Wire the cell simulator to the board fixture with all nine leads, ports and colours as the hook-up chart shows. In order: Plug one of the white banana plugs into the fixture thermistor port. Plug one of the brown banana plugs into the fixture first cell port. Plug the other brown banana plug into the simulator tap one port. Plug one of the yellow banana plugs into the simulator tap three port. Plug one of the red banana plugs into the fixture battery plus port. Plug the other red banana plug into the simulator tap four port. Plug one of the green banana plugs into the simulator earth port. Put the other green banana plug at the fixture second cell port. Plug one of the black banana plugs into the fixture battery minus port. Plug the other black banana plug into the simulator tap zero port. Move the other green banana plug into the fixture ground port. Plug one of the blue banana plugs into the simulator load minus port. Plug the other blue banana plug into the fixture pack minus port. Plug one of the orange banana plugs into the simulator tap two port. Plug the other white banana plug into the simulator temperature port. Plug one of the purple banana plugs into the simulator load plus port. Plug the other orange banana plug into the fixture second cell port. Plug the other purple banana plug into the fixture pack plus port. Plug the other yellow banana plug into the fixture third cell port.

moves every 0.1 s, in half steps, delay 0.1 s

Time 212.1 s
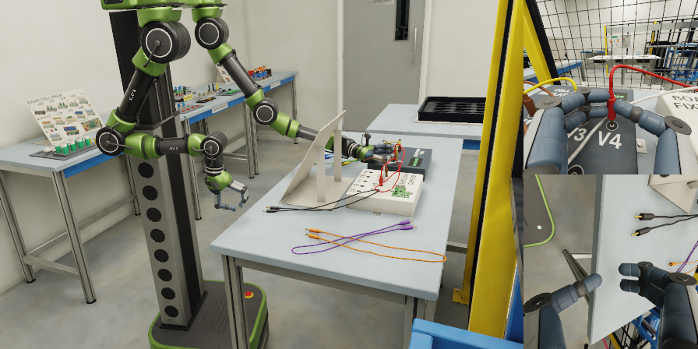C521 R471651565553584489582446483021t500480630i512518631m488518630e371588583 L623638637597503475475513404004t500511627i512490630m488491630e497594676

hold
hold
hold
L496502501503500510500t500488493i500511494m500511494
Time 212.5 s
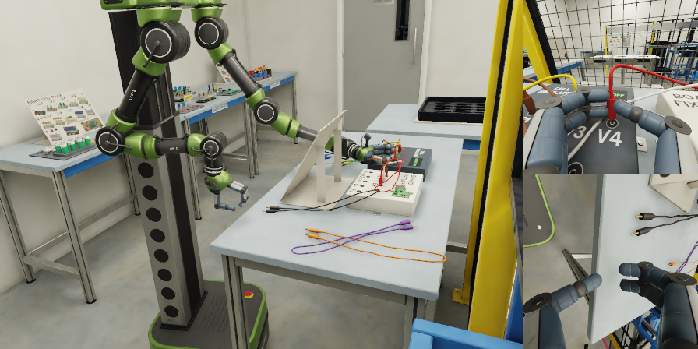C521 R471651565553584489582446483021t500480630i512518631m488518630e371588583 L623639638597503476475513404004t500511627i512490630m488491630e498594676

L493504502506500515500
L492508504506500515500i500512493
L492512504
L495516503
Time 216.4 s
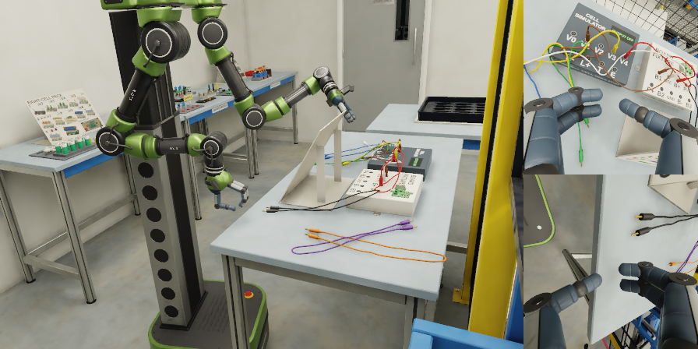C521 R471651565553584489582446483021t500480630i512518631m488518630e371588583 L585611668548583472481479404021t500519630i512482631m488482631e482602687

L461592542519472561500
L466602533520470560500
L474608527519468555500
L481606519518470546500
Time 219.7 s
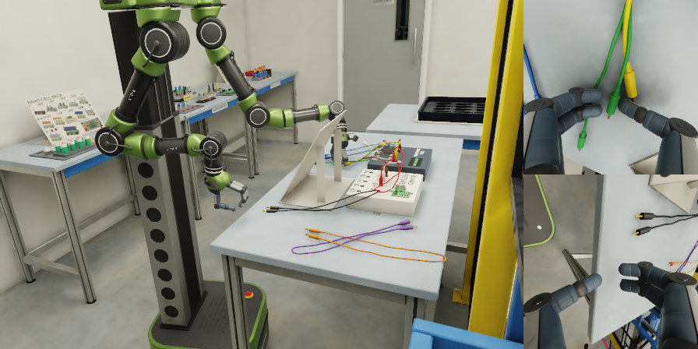C521 R471651565553584489582446483021t500480630i512518631m488518630e371588583 L574660679495600502523503403018t500517628i512483630m488483630e488599686

hold
L501502498
L501486492i500499502
L502470488t500503502
L501454490t500501501
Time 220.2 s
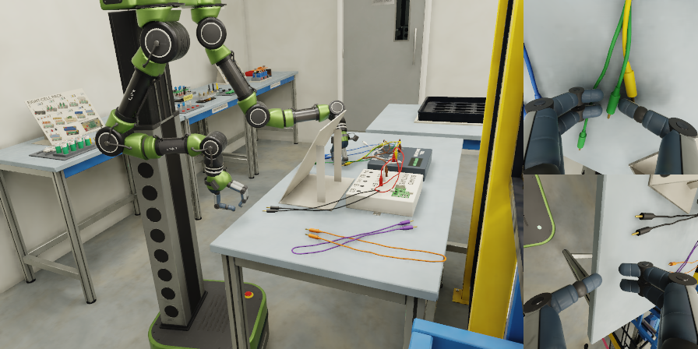C521 R471651565553584489582446483021t500480630i512518631m488518630e371588583 L574660678494600502523503403019t500518630i512482631m488483630e488600686

L500446494t500500499i500501499
L497442497t500499499
L496452499
L497470501
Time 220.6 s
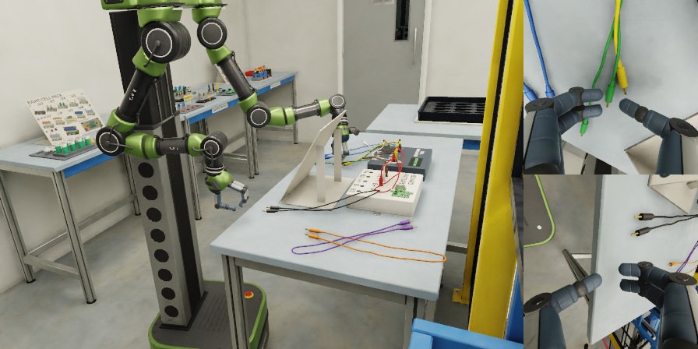C521 R471651565553584489582446483021t500480630i512518631m488518630e371588583 L575652677494600502523503403020t500519630i512482631m488483630e488599685

hold
hold
hold
hold
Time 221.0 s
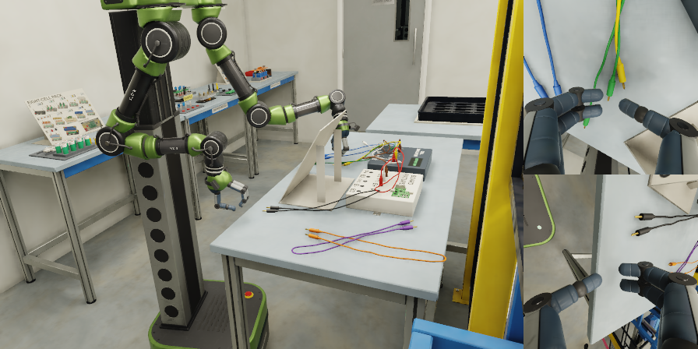C521 R471651565553584489582446483021t500480630i512518631m488518630e371588583 L575648677494600501523503403019t500519630i512482631m488483630e488599685

hold
hold
L500520500502506501500
L502540501502512501500
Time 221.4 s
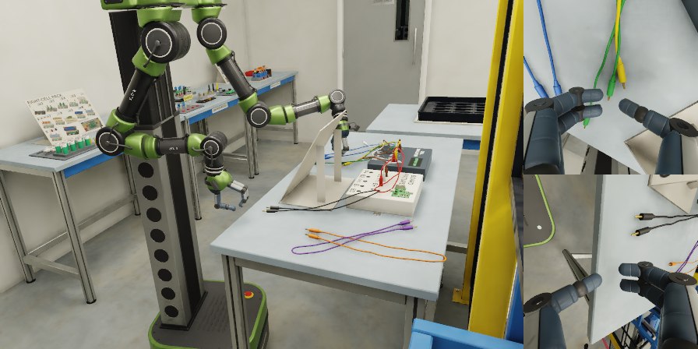C521 R471651565553584489582446483021t500480630i512518631m488518630e371588583 L575648677494600502523503403019t500519630i512482631m488483630e488599685

L502552501502514501500
L502548501501514498500
L500540500
L498530499
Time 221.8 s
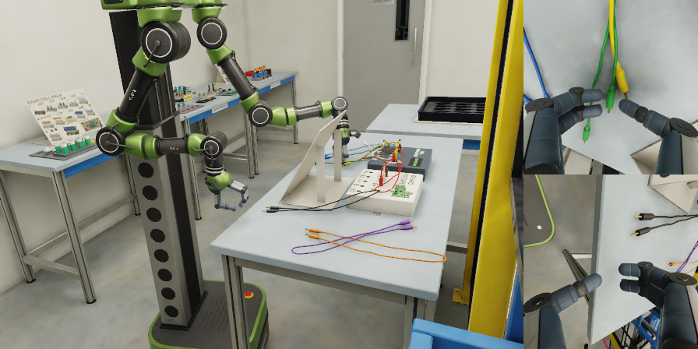C521 R471651565553584489582446483021t500480630i512518631m488518630e371588583 L575657677494600503515504401019t500519630i512482631m488483630e490598685

L498524499
L498520499500500500500
L498514499
hold
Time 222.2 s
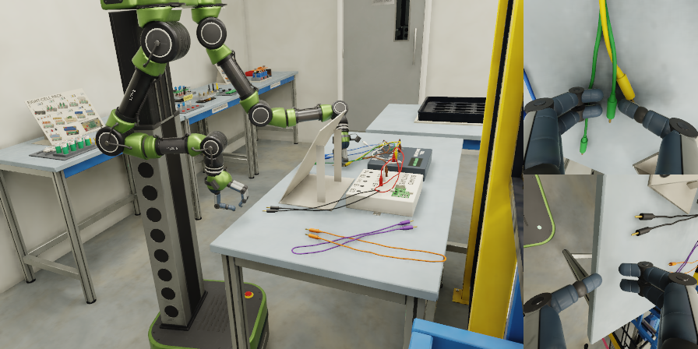C521 R471651565553584489582446483021t500480630i512518631m488518630e371588583 L575660677494600503514504401018t500518628i512482631m488483630e490598685

hold
Lt500502502
Lt500503503
hold
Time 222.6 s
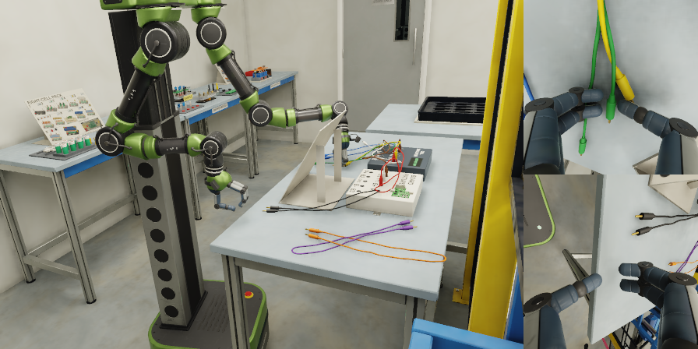C521 R471651565553584489582446483021t500480630i512518631m488518630e371588583 L575661677495600503514503401018t500517628i512482631m488483630e490598685

L497506503
L497492503t500504504
L497476501
L497462501
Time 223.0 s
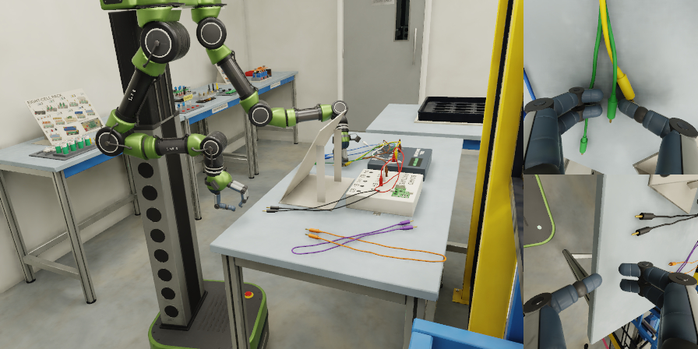C521 R471651565553584489582446483021t500480630i512518631m488518630e371588583 L575660677495600503514503401019t500519630i512482631m488483630e490598685

L500450500t500501500
L498444499t500498498
L498444499
L498460499
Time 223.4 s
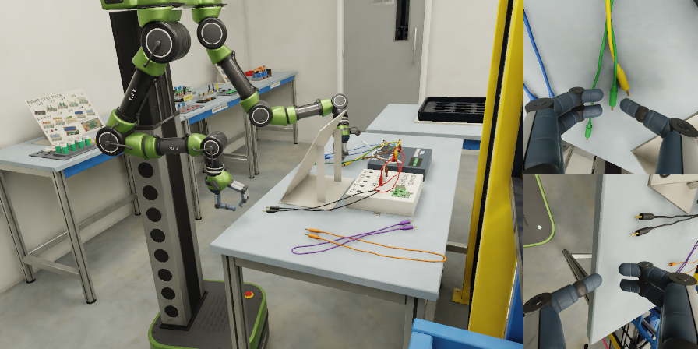C521 R471651565553584489582446483021t500480630i512518631m488518630e371588583 L575652677494600503514504401020t500520630i512482631m488483630e490598685

hold
hold
hold
L496518499500498500500
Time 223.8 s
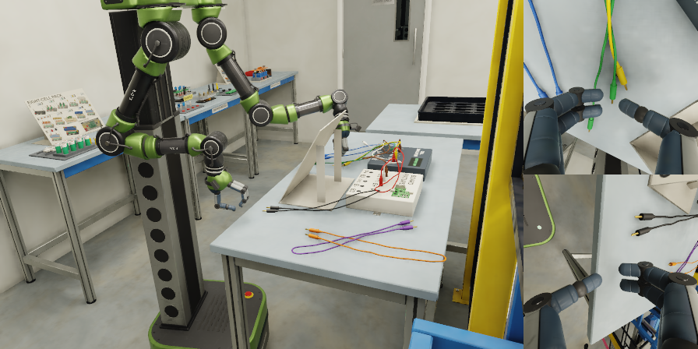C521 R471651565553584489582446483021t500480630i512518631m488518630e371588583 L576648677494600503514504401019t500519630i512482631m488483630e490598685

L495538496500496500500
L493552496
L494548494500496500500
L495540496
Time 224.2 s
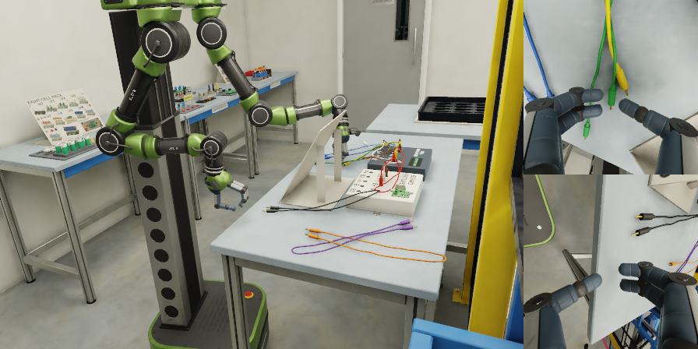C521 R471651565553584489582446483021t500480630i512518631m488518630e371588583 L575654677494600503516504401019t500519630i512482631m488483630e490598685

L496532499
L498524499
L498520499
hold
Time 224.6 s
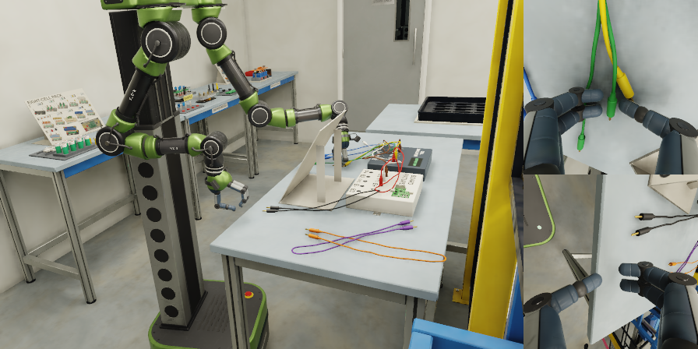C521 R471651565553584489582446483021t500480630i512518631m488518630e371588583 L575660676494600503517504401019t500518629i512482631m488483630e489599685

hold
hold
Lt500502502
hold
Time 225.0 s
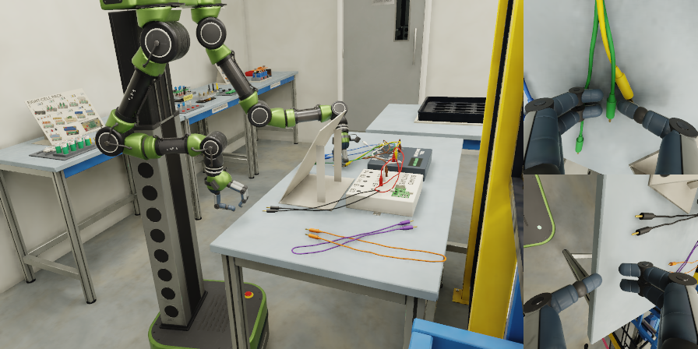C521 R471651565553584489582446483021t500480630i512518631m488518630e371588583 L575660676494600502517503401017t500517628i512482631m488483630e490599685

L497504503t500503503
L497492503
L497476503
L497460501t500503503
L500448500t500501500
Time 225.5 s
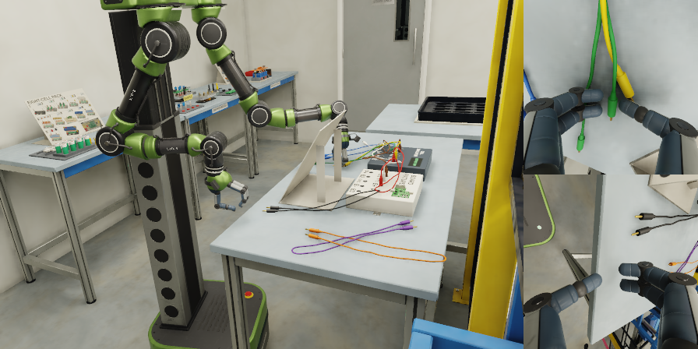C521 R471651565553584489582446483021t500480630i512518631m488518630e371588583 L575659676494600503517504401020t500519630i512482631m488483630e489599685

L498444499t500499499
L498444499
L498460499
hold
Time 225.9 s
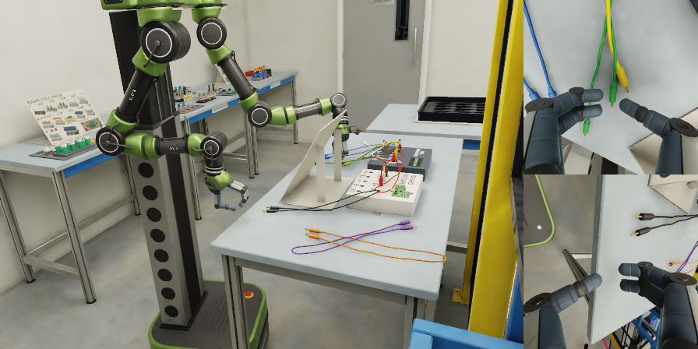C521 R471651565553584489582446483021t500480630i512518631m488518630e371588583 L575650676494600503517504401020t500519630i512482631m488483630e489599685

hold
hold
hold
L498520499500498500500
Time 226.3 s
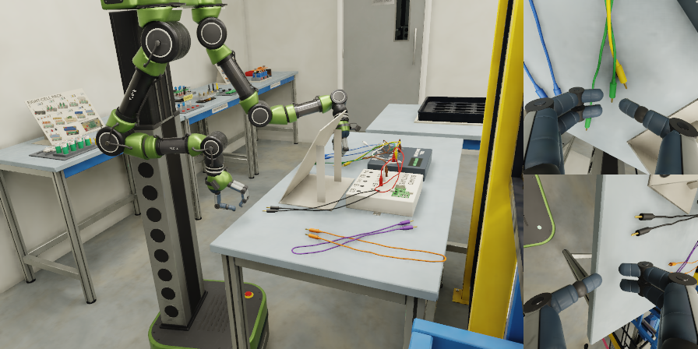C521 R471651565553584489582446483021t500480630i512518631m488518630e371588583 L575648676494600503517504401020t500519630i512482631m488483630e490599685

L499540497498496499500
L499552497498494499500
L499550497499494497500
L499540497501496498500
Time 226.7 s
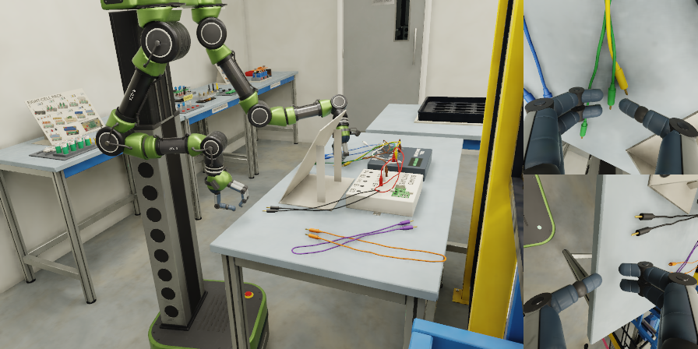C521 R471651565553584489582446483021t500480630i512518631m488518630e371588583 L575654676494600502519503402020t500519630i512482631m488483630e489599685

L497532497
L498522499
L498520499
hold
